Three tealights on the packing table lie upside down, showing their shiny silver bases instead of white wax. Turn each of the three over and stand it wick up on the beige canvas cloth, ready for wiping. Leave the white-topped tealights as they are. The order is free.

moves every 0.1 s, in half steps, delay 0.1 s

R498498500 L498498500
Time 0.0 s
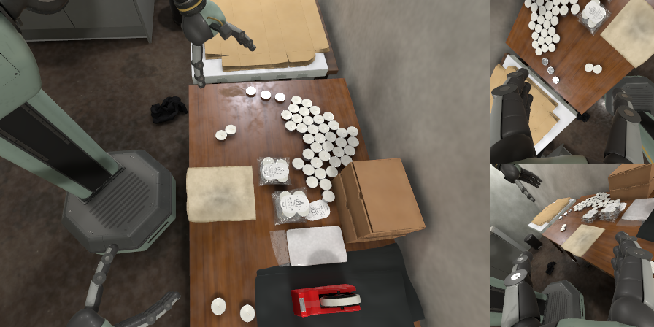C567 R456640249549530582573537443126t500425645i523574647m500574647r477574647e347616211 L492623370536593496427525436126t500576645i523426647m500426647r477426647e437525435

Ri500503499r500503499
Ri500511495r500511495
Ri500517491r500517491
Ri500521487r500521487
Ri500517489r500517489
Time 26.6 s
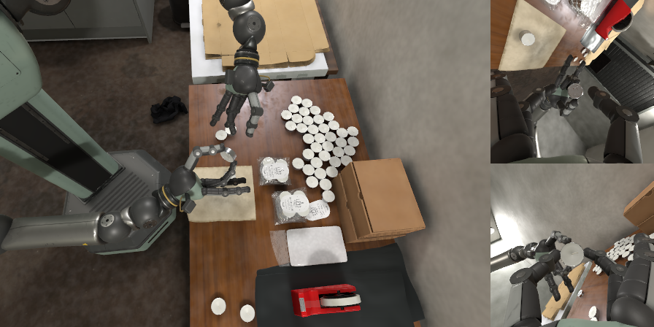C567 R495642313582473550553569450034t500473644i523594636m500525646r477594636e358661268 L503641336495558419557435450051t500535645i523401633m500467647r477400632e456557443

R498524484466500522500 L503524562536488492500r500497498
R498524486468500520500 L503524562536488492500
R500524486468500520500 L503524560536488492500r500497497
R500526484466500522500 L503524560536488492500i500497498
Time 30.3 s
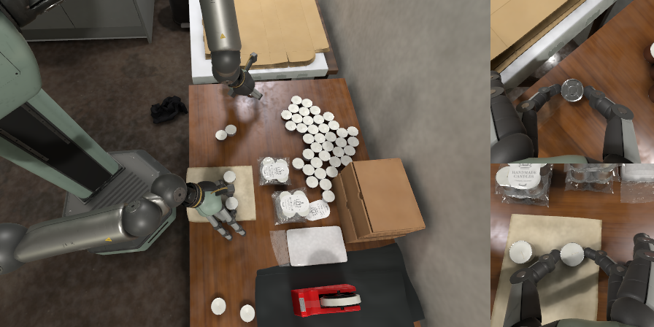C567 R498686299557582511521498402036t500472645i523594636m500526647r477594636e384642262 L512688402533586539577500436034t500527646i523398629m500475647r477398629e482556400

Rt500498500m500501500 L496504502t500499499i500505504r500505505
Rt500497500m500503500 L496504502502500500500i500506505r500506505
Rt500493500i500503498m500507500r500503498 Li500505504r500502502
Rt500494500i500506496r500506496 L496502500
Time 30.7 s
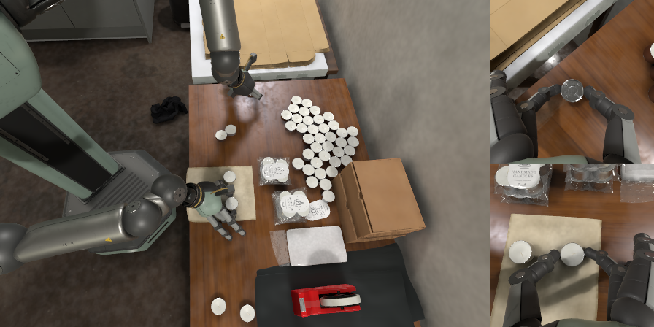C567 R498686299557582511521498402040t500470645i523594636m500528647r477594636e384642262 L512688402534585540577500436034t500527645i523403634m500475646r477403634e482556399

Ri500507495r500507495 Li500503502r500501501
Ri500505496r500505496 L496502500500500502500r500501500
R500498502i500503497r500503497
hold
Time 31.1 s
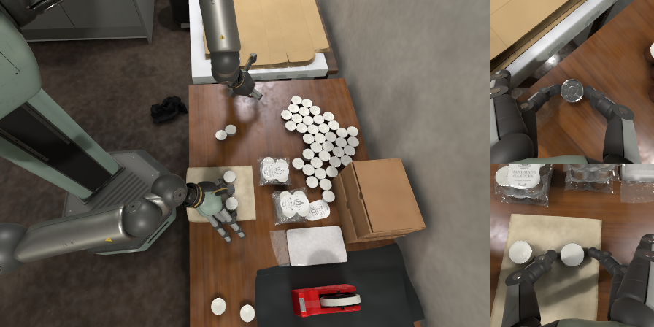C567 R498686299557582511521498402050t500466645i523601631m500533647r477601631e384642263 L512688402534585540577500436034t500527645i523407636m500475646r477405635e482556399

Ri500502498r500502498
hold
Ri500503498r500503498
Ri500504496r500504496
R498496500i500502498r500502498 L496498500
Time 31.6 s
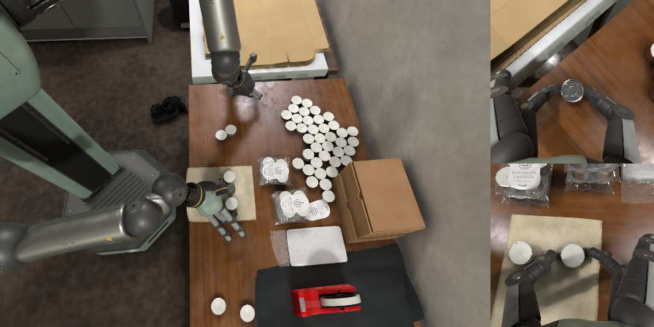C567 R498686299557582511521498402050t500465645i523600631m500533647r477600631e385642263 L512688402533585540577500436034t500527645i523407636m500475646r477406636e482556399

R498490500 L496494500
R496476500 L496478500
R494456498 L496458500498500500500
R492448500506500498500 L496446494490500502500
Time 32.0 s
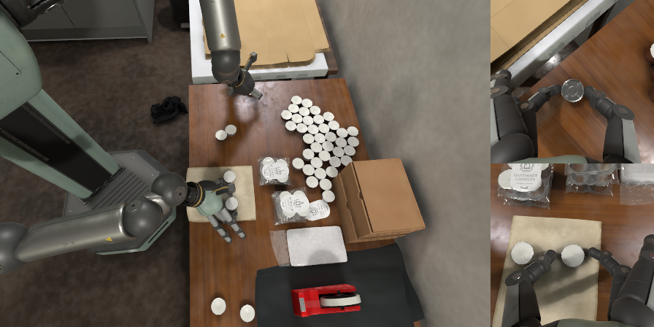C567 R498684299557582511521498402050t500465645i523603629m500533647r477602629e385642263 L512687402533586540577501436035t500528645i523407636m500476646r477407637e481555400

R492446502514498498500e506496502 L496444488480498502500
R494454504518496498500e504496500 L494452478472498504500
R498462508522496496500 L492464466466498504500
R498472510524496496500 L490472458462498504500
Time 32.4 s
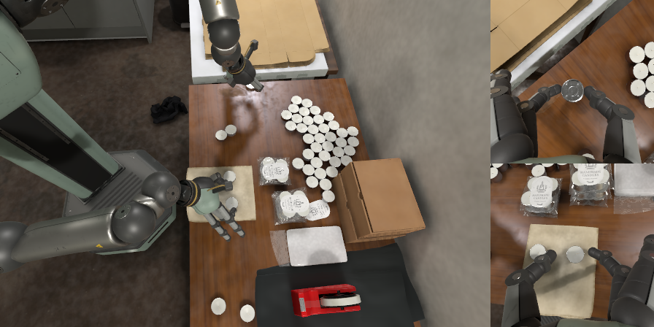C567 R497673300558579520523508403050t500465645i523602629m500533647r477602629e385642264 L511675398530592525577492437035t500528645i523407636m500476646r477407637e470544417

R498476510526496496500 L490474456462500506500
R498474510526496496500 L490474454462500506500
R498474510524496496500 L490474454462498506500
R498474510524496494500 L490474456462498504500e464494538
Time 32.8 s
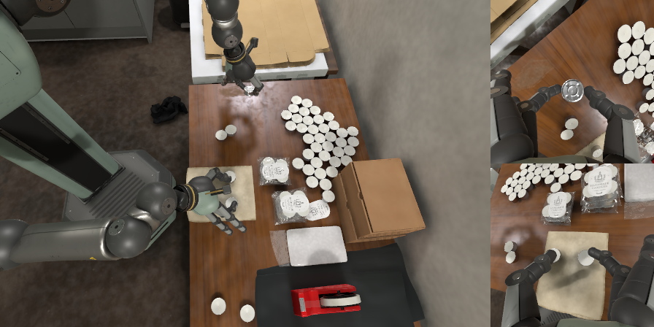C567 R497667302560572536526525407050t500465645i523602629m500533647r477602629e384643265 L509670387526597498578478442035t500528645i523407636m500476646r477408637e460543430

R498474510526496494500 L490474456462498504500
R498474510526496496500 L490476456462498506500
R498474510524496496500 L490478454462500506500
R498474512524498496500 L492478456462500504500
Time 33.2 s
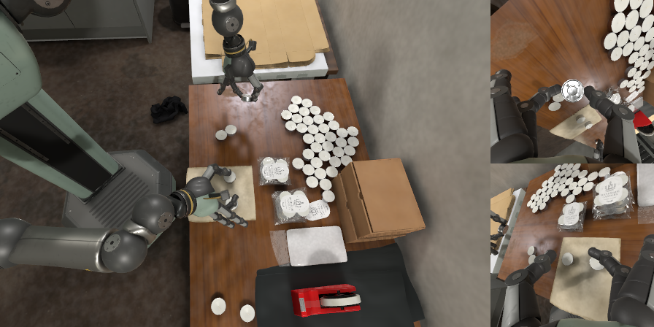C567 R498662305561561550530541414050t500465645i523602629m500533647r477602629e384644266 L507665377522593471581466452035t500528645i523407636m500476646r477408637e454543437

R498474512526498496500 L490476456462498504500
R498474510526496494500 L490476454462498504500
R498476508524496494500 L490478454462500506500
R498476510524496496500 L490478454462500506500
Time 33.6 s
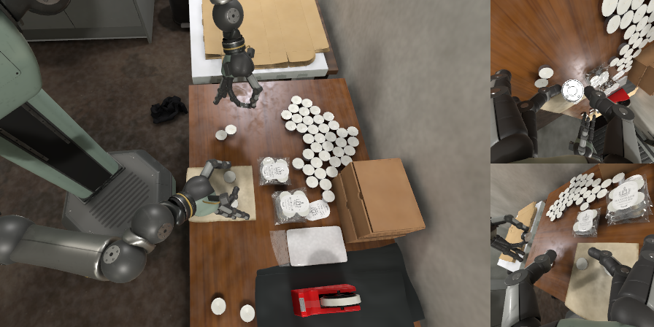C567 R498656308562549562534555424050t500465645i523602629m500533647r477602629e383645267 L505660366519582447583457463035t500528645i523407636m500476646r477408637e450547443

R498474512526496496500 L490478454462498504500
R498474512526496494500 L488480454462498504500
R498474512524496494500 L488480454462498504500
R498476514524496496500 L490478452462498504500
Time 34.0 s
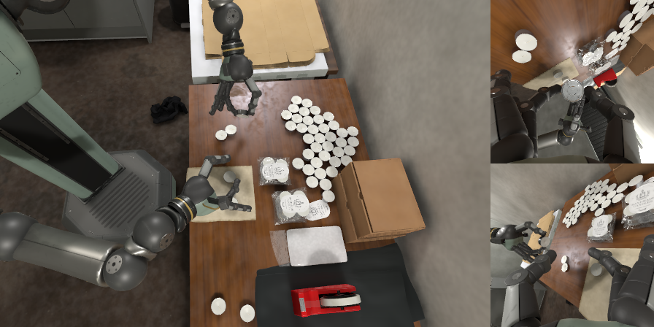C567 R498651310561536571537566435050t500465645i523602629m500533647r477602629e384645269 L504656357517567428585453476035t500528645i523407636m500476646r477408637e450552446

R498478520526496496500e502500506 L489478448462500506500
R498480524526496496500e500500500 L487478444462500506500
R498480526524496494500e500500502 L487478442462498504500
R500482526524496494500 L487478444462498504500
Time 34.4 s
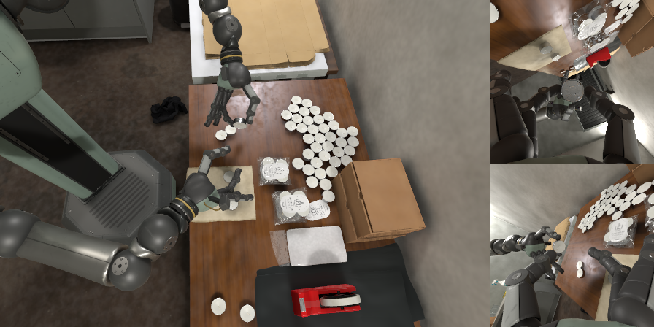C567 R498646315560518578542576451050t500465645i523602629m500533647r477602629e384645270 L502650344515542411587452492035t500528645i523407636m500476646r477408637e453565448

R498486528524496496500 L488480450462498504500
R498490524520498496500e502500508 L492486462470498504500
R498494516514498496500e500498498 L494490474478500502500
R498496508508500498500e502498496 L494494486488500500500
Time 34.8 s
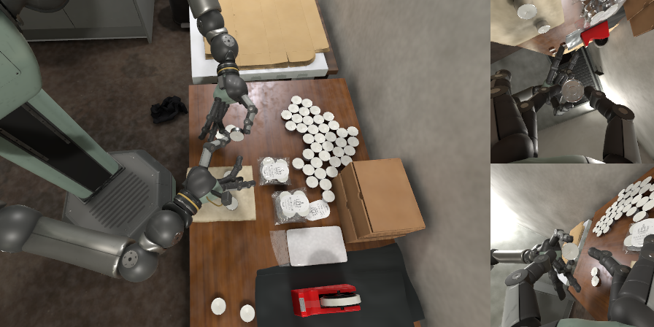C567 R499643321558503581545582464050t500465645i523602629m500533647r477602629e384645272 L500646334515520403589455505035t500528645i523407636m500476646r477408637e456577447

L496496494
hold
hold
hold
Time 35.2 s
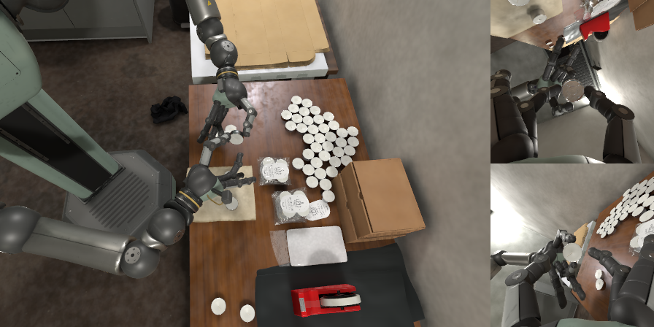C567 R499643321558501581546582466050t500465645i523602629m500533647r477602629e384646272 L500646333515517403589455506035t500528645i523407636m500476646r477408637e457578447

R498500504
R500500510
R502502520e506494500
R502506528t500501500m500498500e506496498
R502506528t500505500m500495500e504496498
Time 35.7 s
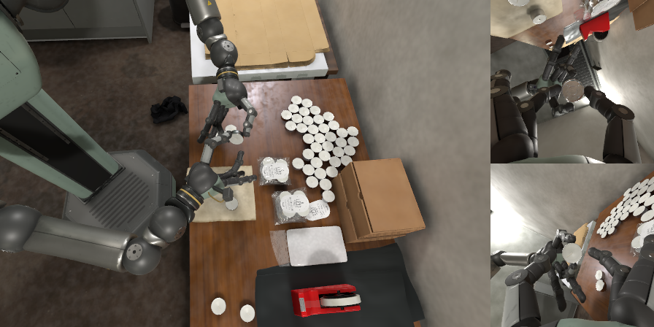C567 R500644325558501582546582466050t500465645i523602629m500533647r477602629e384645273 L500646333515517403589455506035t500528645i523407636m500476646r477408637e457578447

R500506524t500508500m500491500e504498500
R498502514t500511500m500489500e504498496
R496500504t500512500m500488500e504498494
Rt500501500m500498500
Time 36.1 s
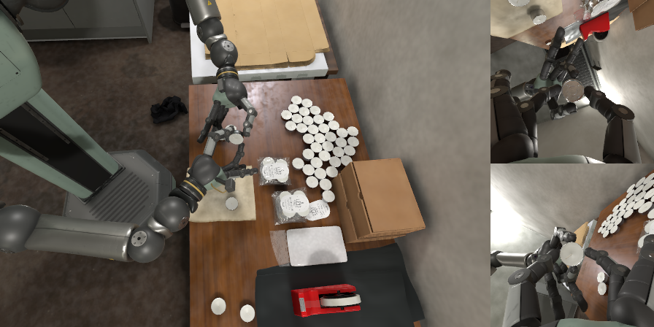C567 R500645329558501581546582466037t500471645i523602629m500526647r477602629e384645272 L500646333515517403589455506035t500528645i523407636m500476646r477408637e457578447

Rt500500499i500497503m500497498r500497503
Ri500494505r500494505
Rt500505499m500493498
Ri500497503m500494499r500497503 Lm500502500r500496497
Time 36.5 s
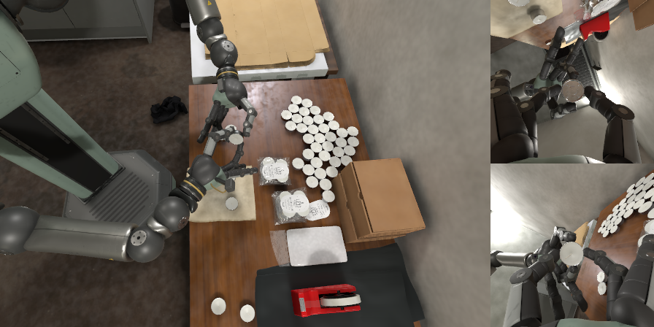C567 R500645329558501581546582466035t500472645i523600631m500524646r477600631e384645272 L500646333515517403589455506035t500528645i523407636m500476646r477408637e457578447

R496500500i500497503r500497503 L498500500t500499500m500501500r500499499
R496502500 L498504500t500501500m500499500r500499500
R496506500500498500500i500499500r500499500 L496506500
R496508500 L496508500t500502500m500499500r500499499
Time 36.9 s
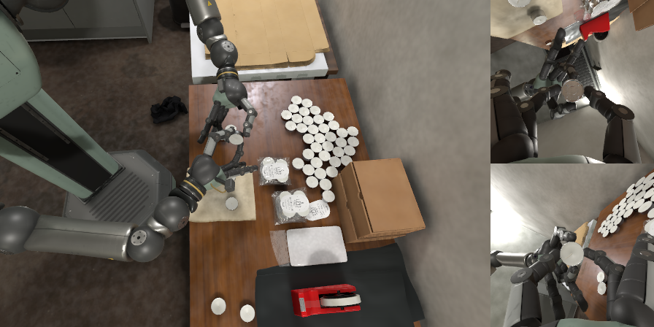C567 R500646329558501581546582466033t500473645i523595636m500524647r477595636e384645272 L500647333515517403589455506036t500528645i523407636m500474646r477408638e457578447

R498508500 L498508500t500502500m500499500r500500501
R498506498 L498508502t500504500m500497500r500502502
R496500492 L498508512t500506500i500497498m500494500r500497498
R494498482496500500500 L500508524502500500500i500494496m500494500r500493495
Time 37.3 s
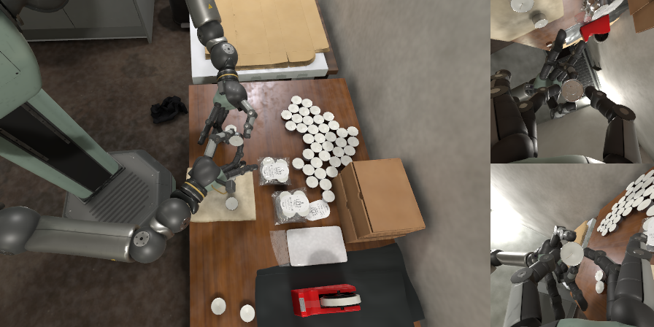C567 R500648329557501582546582467033t500473645i523592638m500524647r477592638e384645272 L500649333515517403589455506039t500530645i523407636m500473646r477408638e457579447

R490498474486500500500 L506508536508500500500i500493495m500495500r500491493
R484500470476500502500 L510504542516500498500i500494495r500493494
R478508472468500502500 L514500542520502496500r500496496
R476516476466498502500 L518496536522502496500r500496497
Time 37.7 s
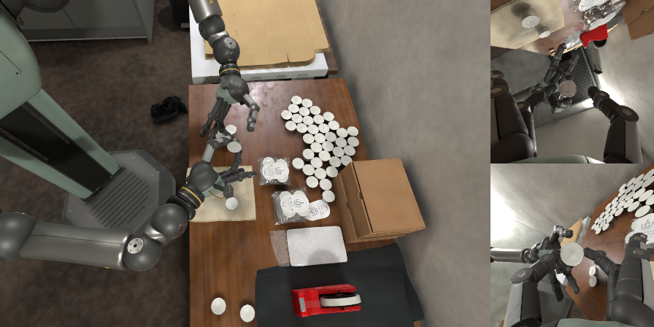C567 R498649323557512581545578456033t500473645i523592638m500524647r477592638e382645266 L502651341515524404589454502050t500534645i523399631m500467646r477401632e455573448

R474522478464498502500 L522496532522500498500i500497498r500496496
R474524480464498502500 L522494530522500498500r500497498
R474522482464498502500 L522494530524500496500i500498498r500496496
R474522482464498502500 L522494528524500496500
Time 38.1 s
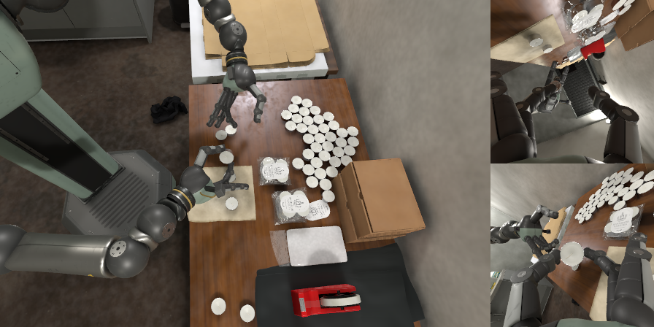C567 R493654318556534575544564438033t500473645i523592638m500524647r477592638e380645260 L507651348515539409588452494050t500535645i523398630m500467646r477400632e453564448

R474522480464500502500 L520494526522502496500
R474522482464500502500 L518494524522502496500r500499499
R474524484464498502500 L514496520520500498500
R474526484464498502500 L508496512514500498500
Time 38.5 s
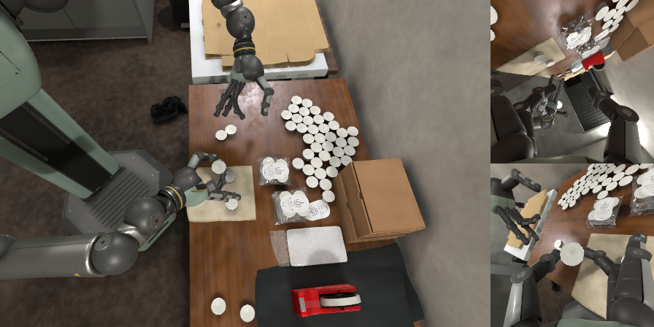C567 R488660314555554563544546423033t500473645i523592638m500524647r477592638e379643255 L512651354516553417586451485051t500535645i523397629m500467646r477397629e452559447

R474530482464498502500 L502496506508500498500
R474536482464498502500
R474540484464498502500
R474544484464500502500
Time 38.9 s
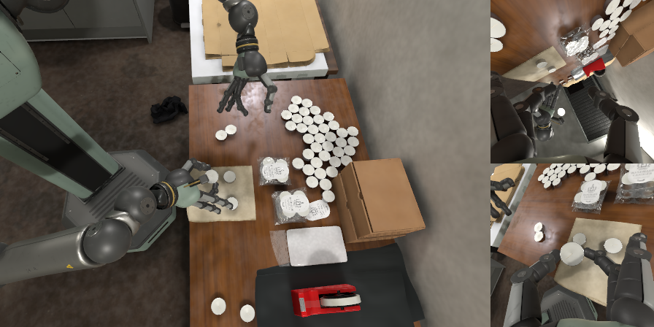C567 R483668310553570547544524414033t500473645i523592638m500524647r477592638e378642253 L513650355516557420586451482051t500535645i523397629m500467646r477398629e451557447

R478544486464500502500e506492492
R480538488466498502500
R486526492474498502500
R492516496484500502500
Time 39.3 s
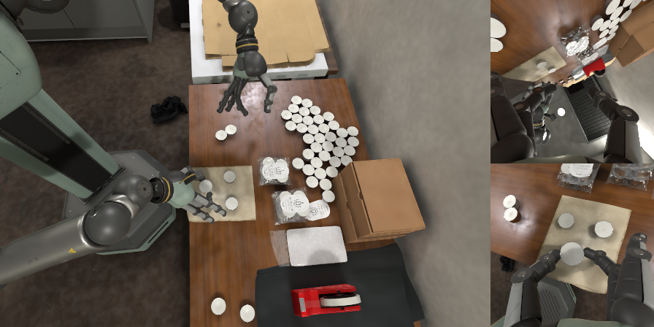C567 R478678307552581528544502410033t500473645i523592638m500524647r477592638e379641251 L513651355516557420586451482051t500535645i523397629m500467646r477398629e451557447

R496508500
R496502500498500500500
hold
hold
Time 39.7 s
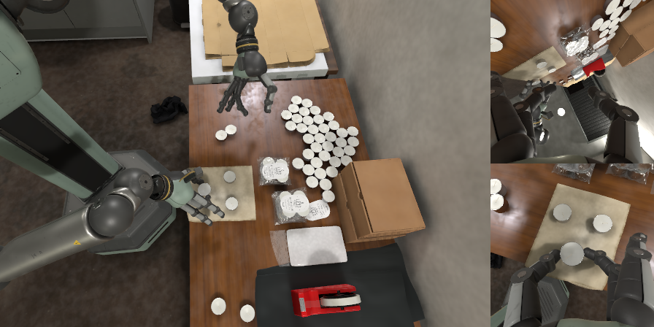C567 R478679306551583524544498410033t500473645i523592638m500524647r477592638e379641252 L513650355516557420586451482051t500535645i523397629m500467646r477398629e451557447

hold
R498500502
R500504502
R500514502
R502522502
R502524502
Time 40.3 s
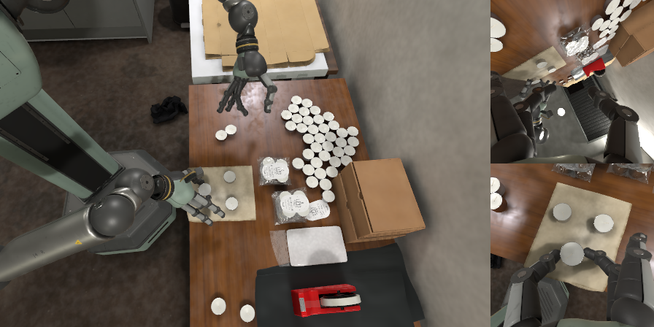C567 R478681307551583524544498410033t500473645i523592638m500524647r477592638e379641252 L513650355516557420586451483051t500535645i523397629m500467646r477398629e451557447

R502522502t500503499i500504497m500496499r500504497
R500518502t500501500i500502499m500498500r500502499
Rt500499500i500501500m500501500r500501500
R498502500
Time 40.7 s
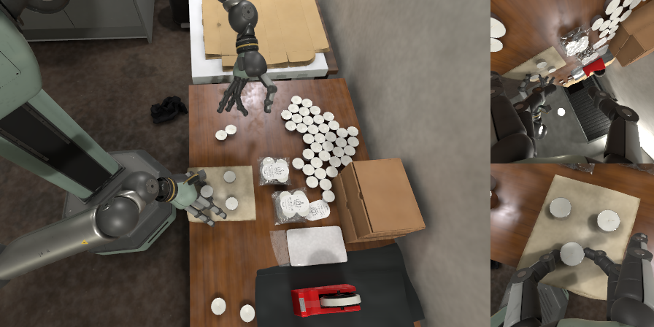C567 R479686307551583524544498410034t500473645i523593638m500525647r477592638e378643253 L513651355516557420586451482051t500535645i523397629m500467646r477398629e451557447

Rt500499500i500499501m500501500r500499501
R498498500t500499500m500501500
Rt500497500m500503500
Rt500493500i500504497m500507500r500504497
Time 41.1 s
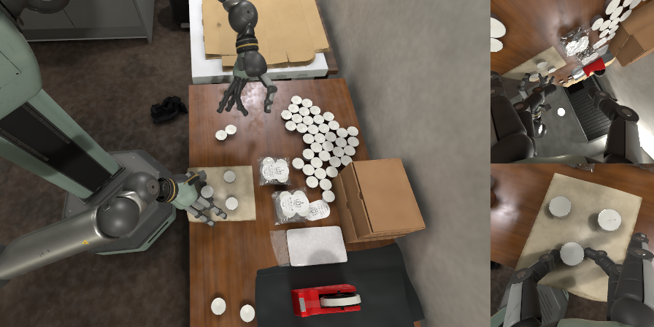C567 R479687307551583524544498410037t500472645i523592638m500526647r477592638e378643253 L513651355516557420586451482051t500535645i523397629m500467646r477398629e451557447

R498494500i500507494r500507495
R496482500
R496466498i500507494r500505496
R496452494502500498500i500506495
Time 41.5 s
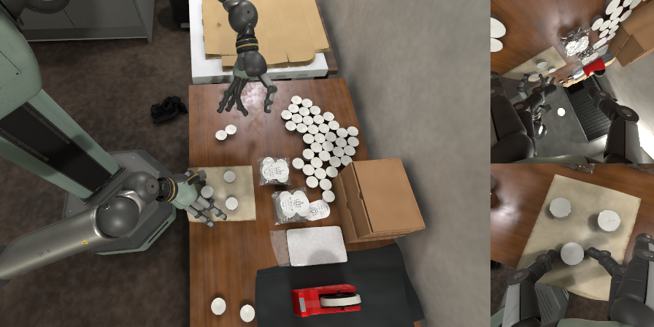C567 R479685307551583524544498410048t500466645i523596634m500532647r477596635e378643253 L513651355516557420586451482051t500535645i523397629m500467646r477398629e451557447

R498442490502500496500r500504497
R504444480502500494500r500504496e510480484
R510450474504500494500
R514456468504500494500r500504496
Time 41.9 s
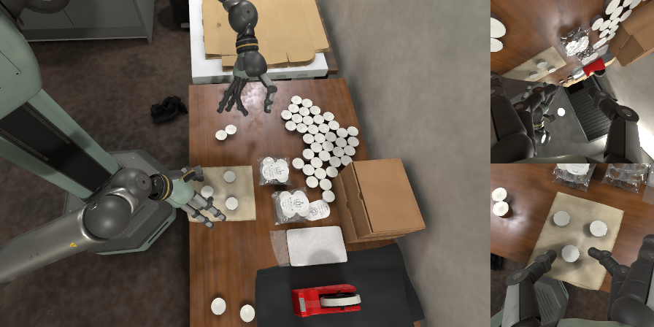C567 R480673304554580525544498410050t500465645i523602630m500533647r477599632e380639250 L513650355516557420586451483051t500535645i523397629m500467646r477398629e451557447

R518458466504500492500r500503498
R516464470504500492500
R512470474504500492500r500504496
R506480484502500494500r500502498
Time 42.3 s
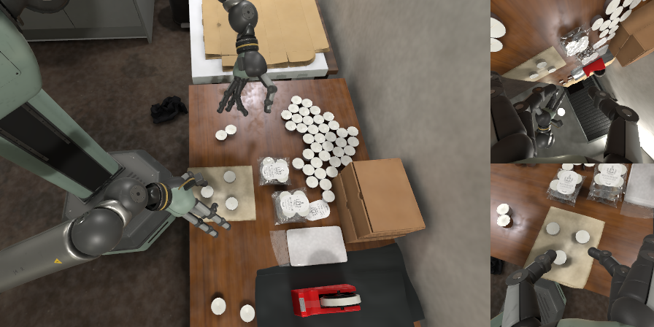C567 R484665298558577527544499410050t500465645i523602630m500533647r477601631e380637246 L513651355516557420586451482051t500535645i523397629m500467646r477398629e451557447

R502490492502500496500
hold
hold
hold
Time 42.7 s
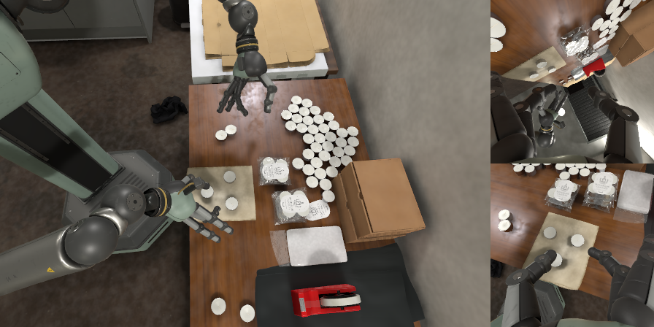C567 R485663296560575528544499410050t500465645i523602630m500533647r477603629e379637246 L513651355516557420586451482051t500535645i523397629m500467646r477398629e451557447

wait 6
R498496500
hold
hold
hold
hold
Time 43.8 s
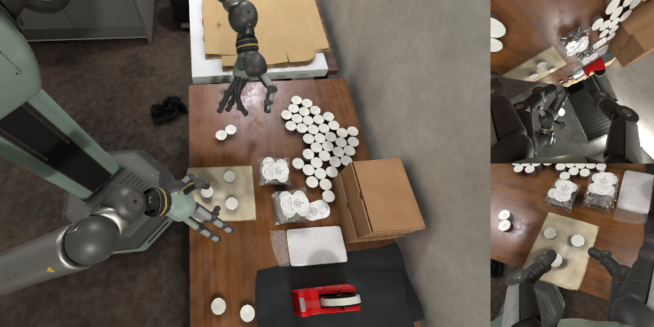C567 R485663296560575528544499410050t500465645i523602630m500533647r477603629e379637246 L513651355516557420586451483051t500535645i523397629m500467646r477398629e451557447

hold
hold
hold
hold
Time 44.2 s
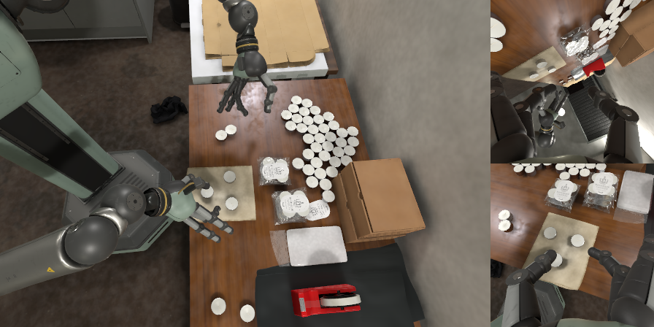C567 R485663296560575528544499410050t500465645i523602630m500533647r477603629e379637246 L513651355516557420586451483051t500535645i523397629m500467646r477398629e451557447

done
